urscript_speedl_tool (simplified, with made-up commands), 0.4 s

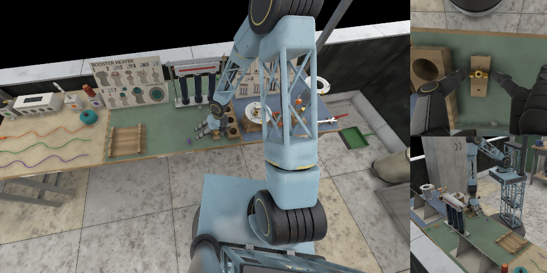R 71 903 516, 1 100 0, -99 1 -15, 51, tips 0 -38 176, 30 125 157, 0 36 178, -30 123 159. Camera 1687, 0 88 47, 100 0 0

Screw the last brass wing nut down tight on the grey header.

speedl(in_tool([0.000, 0.000, 0.000, 0.00, 0.00, 0.00]), a=5)
rq_move(192)
set_thumb([0.000, 0.021, 0.000])
set_index([0.000, 0.000, 0.000])
set_middle([0.000, -0.020, 0.000])
set_ring([0.000, 0.000, 0.000])
